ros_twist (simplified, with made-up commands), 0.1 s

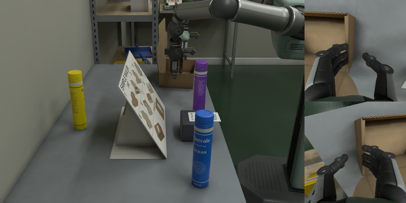R 593 -185 92, 0 18 -98, -3 98 18, 35, tips 0 -28 145, 23 25 146, 0 25 146, -23 25 146. L 586 125 92, 1 -19 -98, -2 98 -19, 35, tips 0 28 145, 23 -25 146, 0 -25 146, -23 -25 147. Base. Camera 378 1672 624, 19 -89 -40, -98 -20 -1

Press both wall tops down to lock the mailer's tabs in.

right_twist: {linear: {x: -0.006, y: -0.016, z: 0.111}, angular: {x: 0.21, y: -0.02, z: 0.05}}
right_gripper: {position: 0.057}
right_thumb: {thumb_x: 0.000, thumb_y: -0.035, thumb_z: 0.000}
right_index: {index_x: 0.000, index_y: 0.056, index_z: -0.002}
right_middle: {middle_x: 0.000, middle_y: 0.056, middle_z: -0.003}
right_ring: {ring_x: 0.000, ring_y: 0.051, ring_z: -0.003}
left_twist: {linear: {x: -0.039, y: -0.002, z: 0.102}, angular: {x: -0.08, y: -0.04, z: -0.01}}
left_gripper: {position: 0.058}
left_thumb: {thumb_x: 0.000, thumb_y: 0.039, thumb_z: 0.000}
left_index: {index_x: 0.000, index_y: -0.056, index_z: -0.001}
left_middle: {middle_x: 0.000, middle_y: -0.057, middle_z: -0.001}
left_ring: {ring_x: 0.000, ring_y: -0.057, ring_z: -0.001}
cmd_vel: {linear: {x: 0.000, y: 0.000}, angular: {z: 0.00}}
